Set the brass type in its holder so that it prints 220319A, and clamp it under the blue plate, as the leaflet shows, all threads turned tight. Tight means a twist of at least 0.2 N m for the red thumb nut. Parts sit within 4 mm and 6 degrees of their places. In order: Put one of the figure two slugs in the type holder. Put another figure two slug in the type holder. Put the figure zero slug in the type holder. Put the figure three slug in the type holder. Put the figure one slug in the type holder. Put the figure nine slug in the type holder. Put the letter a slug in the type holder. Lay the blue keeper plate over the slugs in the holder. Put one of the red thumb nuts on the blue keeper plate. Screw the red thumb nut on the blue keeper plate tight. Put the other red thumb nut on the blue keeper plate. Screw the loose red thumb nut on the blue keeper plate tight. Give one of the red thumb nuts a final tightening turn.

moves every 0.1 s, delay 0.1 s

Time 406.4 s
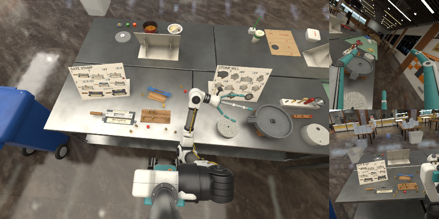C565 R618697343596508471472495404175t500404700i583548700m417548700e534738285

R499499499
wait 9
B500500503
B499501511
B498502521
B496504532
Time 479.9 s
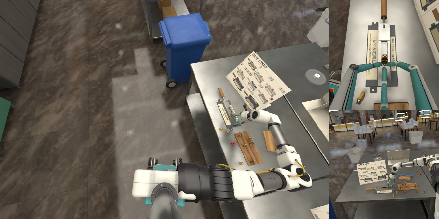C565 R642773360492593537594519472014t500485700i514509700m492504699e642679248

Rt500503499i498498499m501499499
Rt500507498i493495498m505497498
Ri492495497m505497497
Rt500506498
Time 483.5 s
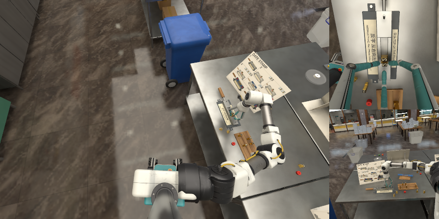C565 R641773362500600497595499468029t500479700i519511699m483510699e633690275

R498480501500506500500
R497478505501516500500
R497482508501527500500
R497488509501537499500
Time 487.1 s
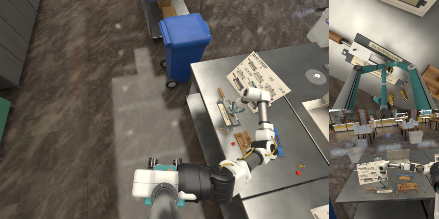C565 R640772371501600500520500402007t500497698i512506699m487506700e628694281

Ri493498498
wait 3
R498497498
R499497497
R499497495501500500500
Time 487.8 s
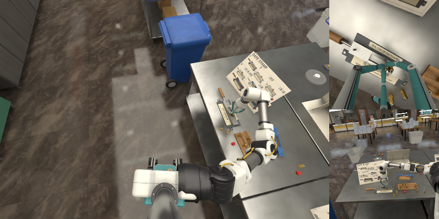C565 R640772371501600500520500402008t500497698i512506699m487506699e628694281

R499497495502500500500
R499498495503500501500
hold
R499500497
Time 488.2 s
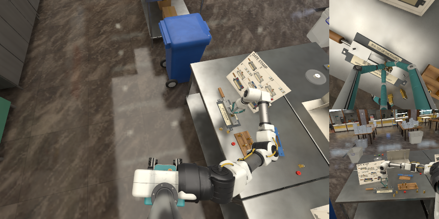C565 R640772370500600502520502402008t500497698i512506699m487506699e629694279

hold
hold
Ri492498498
hold
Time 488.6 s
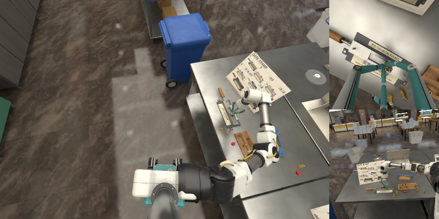C565 R640772369500600503520503402008t500497698i512505699m487506699e630694278

hold
R499499499t500501500i496499499m504499499
Rt500501500i501500500m501500500
Rt500499500i501501500m499501500
Rt500498500i501501500m499501500
Rt500497500i502501500m498501500
Rt500497500i502502500m498501500
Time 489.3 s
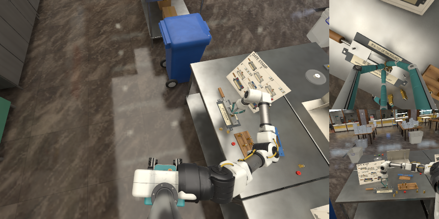C565 R640773369500600503520503402011t500495698i514506699m486506700e630694278

Rt500487501i507505500m494504500
Rt500488501i504504500m496504500
Rt500491501i501502500m498502500
Rt500497500m501500500
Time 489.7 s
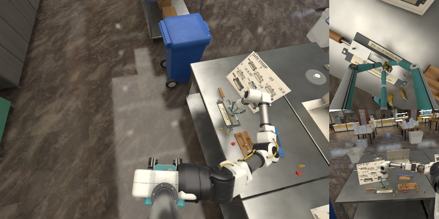C565 R640773369500600503520503402024t500486699i518510699m482509700e630694278

Rt500498500
Rm501500500
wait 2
R499488498t500498500i502501500m499501500
R499477495501501500500
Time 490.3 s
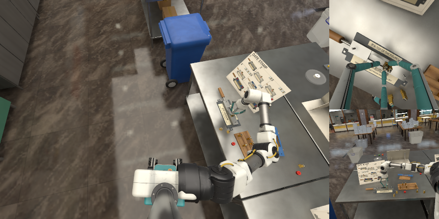C565 R640773369500600503520503402028t500480699i518510699m482510700e630694278

R500466480504505501500
R500464463507508503500
R501472451509510505500
R500483449510510506500e532450432
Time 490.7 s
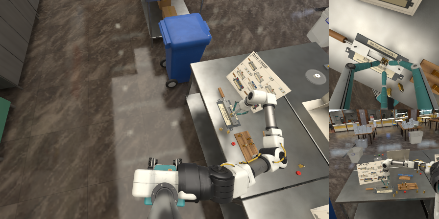C565 R641764363499600508515508401032t500478699i520511699m481511700e634690270

R499492451511510506500e530428438
R497496454511510507500e525402450
R495497455511510507500e515382470
R495497455511511507500e504380485
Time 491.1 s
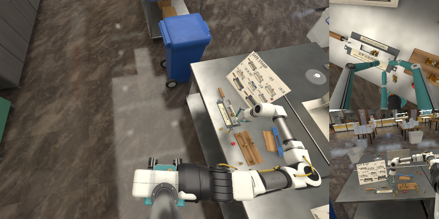C565 R640761349495598520504520402032t500478699i520511699m481511700e643670250

R498498455511512507500e495398492
R503499453511514506500e491425485
R507499443511517506500
R506499431509521505500
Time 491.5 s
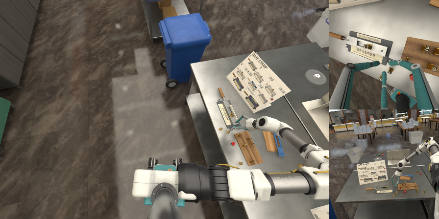C565 R638761337491594532491531405032t500478699i520511699m481511700e644636246

R504499420507524505500
R501500414504526504500
R498500411500528504500
R496500411496528504500
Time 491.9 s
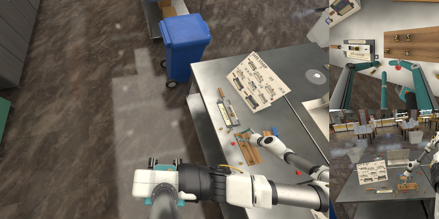C565 R640760314495591540466536413032t500478699i520511699m481511700e640623232

R496500412490527503500
R496499414483526503500
R498498415477525503500
R499498417474523504500
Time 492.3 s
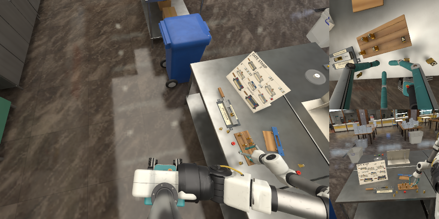C565 R640761290502594533444529422032t500478699i520511699m481511700e634613223

R500502423475520504500
R499509431479517505500
R499516448485513504500
R500520468
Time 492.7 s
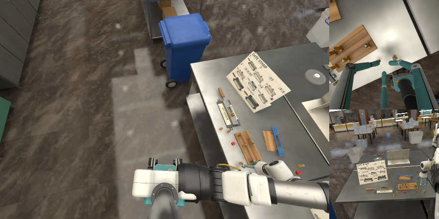C565 R640763260501600506425505434032t500478699i520511699m481511700e631602234

R500518484496504501500
R499511494498502500500
hold
hold
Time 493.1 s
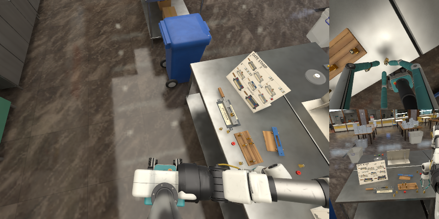C565 R640768254500600500421500438032t500478699i520511699m481511700e633606238

hold
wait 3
R498499501
R498500501
hold
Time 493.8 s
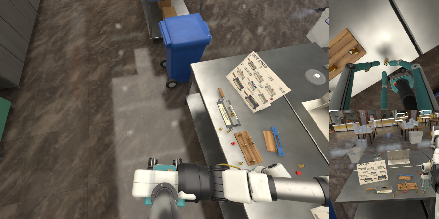C565 R640768254500600500421500439032t500478699i520511699m481511700e633606239

R499500501
hold
hold
hold
R500504499t500501500i499499500m501499500
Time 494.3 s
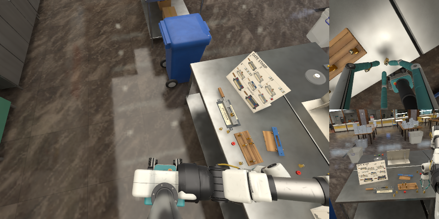C565 R640769255500600500421500439032t500478699i520511699m481511700e634606239

R501509498
R502516497
R502520498
R501518498500501500500
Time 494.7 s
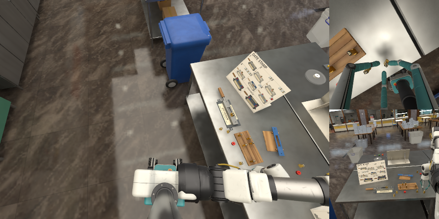C565 R640771254500600500421500439030t500479699i519511699m482510700e635609239

R501514499
hold
hold
hold
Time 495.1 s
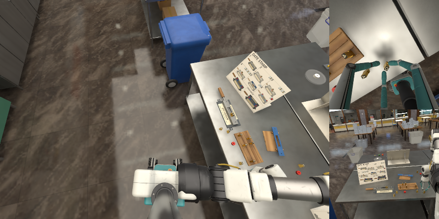C565 R641776254500600500420500439030t500479699i519511699m482510700e637614239

Rt500503500i498499500m503499500
Rt500505500i496498500m505497500
Rt500505500i496498500
Rt500505500i496498500m505497500
Rt500505500i496498500m505497500
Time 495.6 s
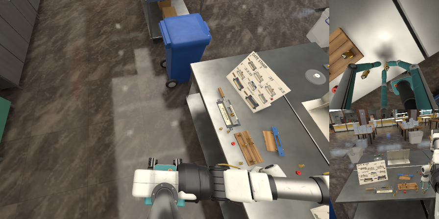C565 R641777254500600500420500439021t500483699i515509699m486508700e637614239

Rt500505500i496498500m505497500
Rt500505500i500501500m500500499
Rt500505500i500501500m500501499
Rt500505500
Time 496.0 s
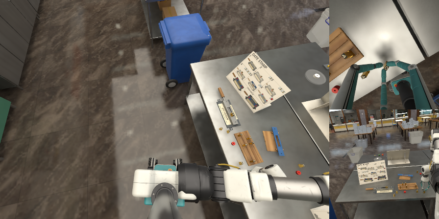C565 R641776254500600500420500439014t500490699i514507700m488506700e637614239

Rt500505500
Rt500501500i498499500m502500500
Rt500503498i492496497m507497497
Rt500506497i488493496m511494496
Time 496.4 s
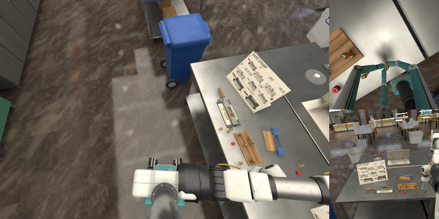C565 R641777254500600500420500439011t500496699i514508700m487507700e637614239

Ri489494496m511494496
hold
Rm511496496
Ri489496496
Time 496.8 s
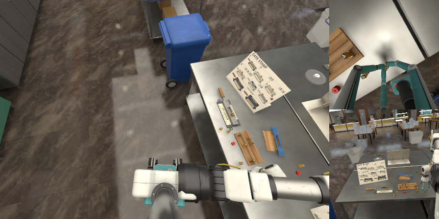C565 R641777254500600500420500439007t500497698i513506699m488505699e637614239

hold
hold
R499490500
R499479500
R498465500
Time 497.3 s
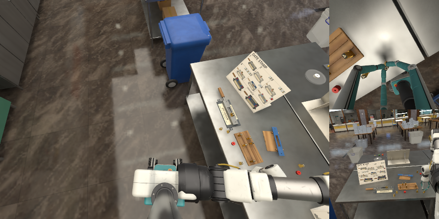C565 R641776254500600500420500439007t500497698i513506699m488505699e637614239

R498457500
R498460500
R498468500
R498480499
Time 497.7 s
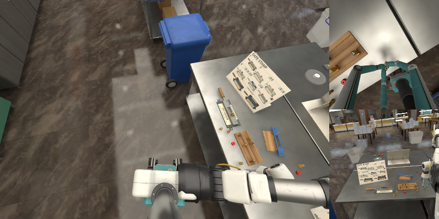C565 R641765254500600500421500439007t500497698i513506699m488505699e632603237

hold
hold
hold
hold
Rm511497496 B500499500
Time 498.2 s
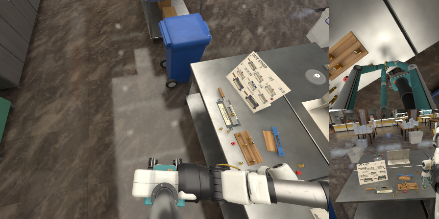C565 R641761254500600500421500439007t500497698i513506699m488505699e629599236

B501493500
B502482500
B504468500
B506457500
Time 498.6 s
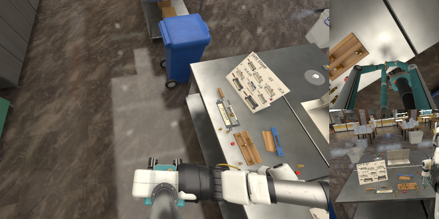C565 R643760254501600500421501439007t500497698i513506699m489505699e633600236

B507450500
B507448500
B506450500
R498498500i488497496 B506457500
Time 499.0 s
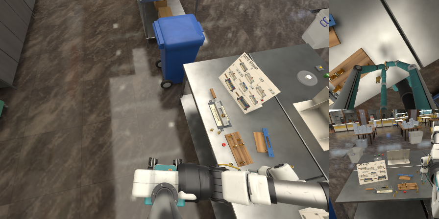C565 R643761254500600500420500439007t500497698i513506699m489505699e632600235

B505467501
B503480500
B501492500
hold
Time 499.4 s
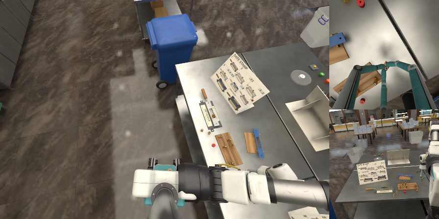C565 R638762254499600500420499439007t500497698i513507699m488506699e624599236

hold
hold
hold
hold
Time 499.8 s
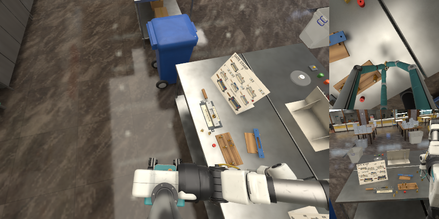C565 R640760254501600500421500439007t500497698i513507699m488506699e628598237

hold
hold
Rt500503499m512497496
hold
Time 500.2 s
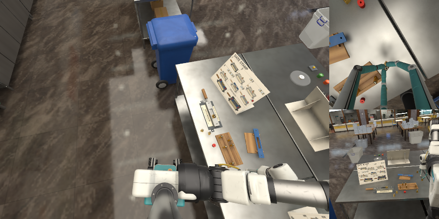C565 R641761254500600500421500439007t500497698i513507699m488506699e629599236

hold
Ri489496496
hold
hold
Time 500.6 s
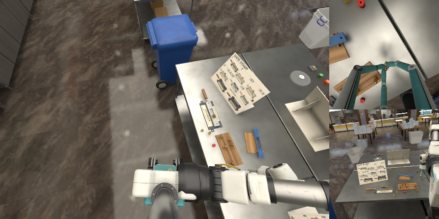C565 R641761254500600500420500439007t500497698i513507699m488506699e629599236

R499492500
R498482501i488496496
R493477513503497499500
R486478532508494497500
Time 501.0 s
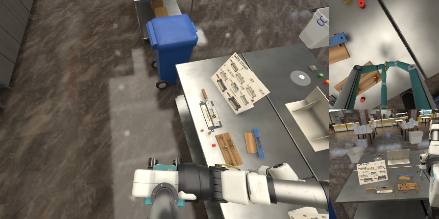C565 R641759254500600500420500439007t500497698i513507699m488506699e627598236

R479486548516490495500
R477494555523488494500
R477499555528486494500
R479501548528487495500
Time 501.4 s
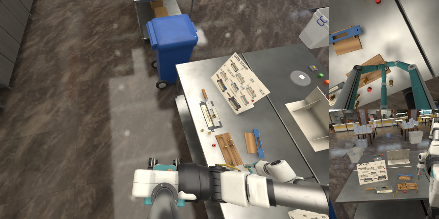C565 R637754266504599513426512434007t500497698i513507699m488506699e626595230

R482502542525488497500
R485502537522489499500
R486502535521489500500
R485502538520488501500
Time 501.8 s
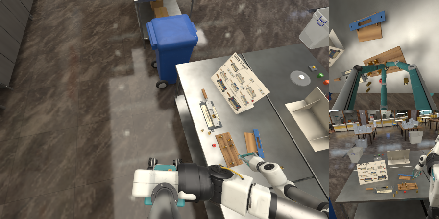C565 R631754283504591540436534431007t500497698i513507699m489506699e627609209

R482503547520485502500
R479504559518482503500e504589467
R477503571513478502500m512497496e518576502
R475502579507476500500i488497496
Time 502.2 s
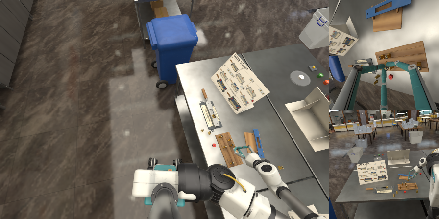C565 R626755298495581559446548431007t500497698i513507699m489506699e627632192

R474501584502475498500
R473500584499475496500
R474499575494479494500e533509585
R475498564490483491500e524512580
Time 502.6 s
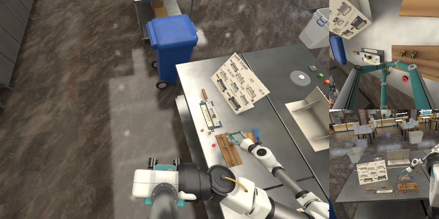C565 R619756319482577561463552423007t500497698i513507699m489506699e638644208

R477498556486486489500
R478499555482487485500
R478499560476488479500t500502499
R476499567472488474500
